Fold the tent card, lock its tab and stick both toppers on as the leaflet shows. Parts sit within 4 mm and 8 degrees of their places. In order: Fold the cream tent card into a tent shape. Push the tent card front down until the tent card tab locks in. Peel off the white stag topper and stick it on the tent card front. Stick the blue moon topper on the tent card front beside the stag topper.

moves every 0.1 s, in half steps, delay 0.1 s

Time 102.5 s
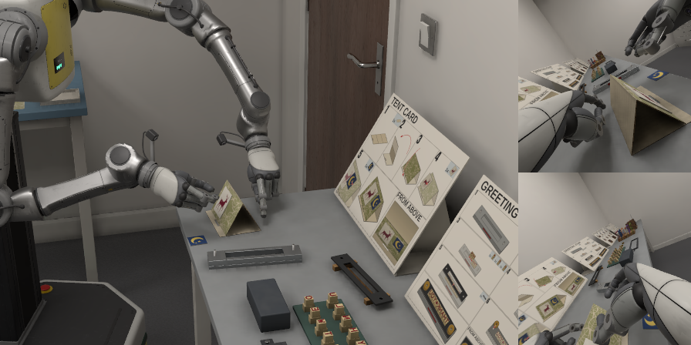C525 R466723691589538525527500404018t516526622i517575624m507547580r489544571e332732698 L493744716500597477468522592000t527415603i531382631m505456570r489459563e446641796

R489500490489500538500
R491502489489500540500
R491500491489498540500
R491500491489498538500
R491500491487500539500e561484464
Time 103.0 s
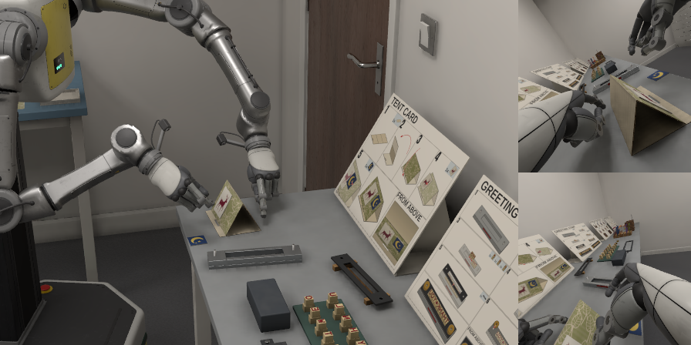C525 R463725687571567520528500404024t515523622i517579624m507547580r489544571e341728686 L493744716500597477468522592000t527415603i531382631m505456570r489459563e446641796

R493500490488500541500e566482466
R493502490489500540500e566482472
R493504490489500540500
R493504490487500539500
R494502492487500539500
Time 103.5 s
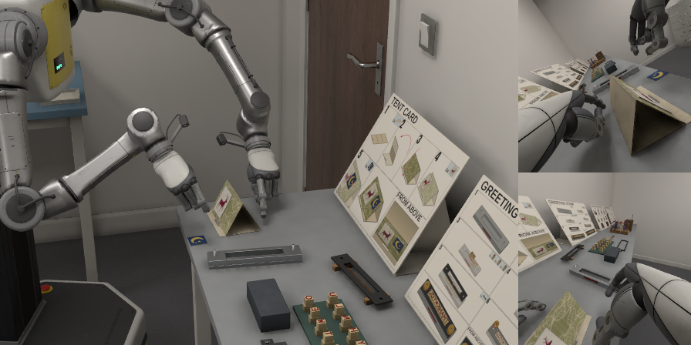C525 R461727684544589512528500404024t515523622i517579624m507547580r489544571e356724679 L493744716500597477468522592000t527415603i531382631m505456570r489459563e446641796

R495504494489500538500
R497506493489500538500
R499504494488500536500e559520572
R498506495489500534500e557548652
R493524499493500527500e533546647
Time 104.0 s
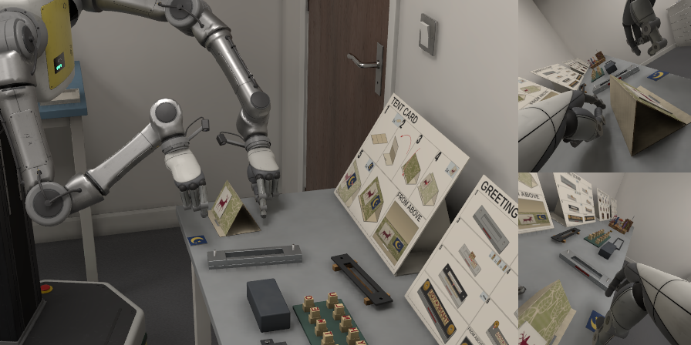C525 R459729681513599503529499404024t515523622i517579624m507547580r489544571e371723682 L493744715500597477468522592000t527415603i531382631m505456570r489459563e446641796

R489542496494500516500e500524579
R490554493496500506500
R493558494
R496544500
hold
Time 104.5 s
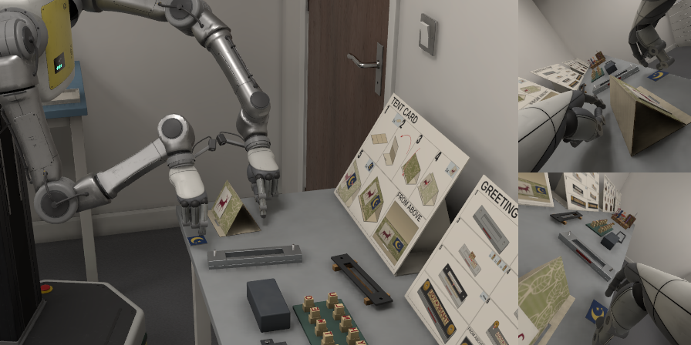C525 R457741680502600500529500404024t515523622i517579624m507547580r489544571e371730702 L493744715500597477468522592000t527415603i531382631m505456570r489459563e446641796

R500500504
hold
R498498501
R496504502
R496510502499502498500
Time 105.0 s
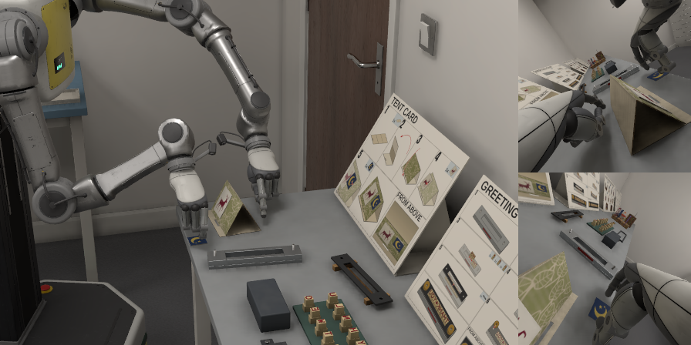C525 R457742680502600500529499404024t515523622i517579624m507547580r489544571e369731703 L493744716500597477468522592000t527415603i531382631m505456570r489459563e446641796

R496514502
R496514502
R497512503
R499510503
R498506501
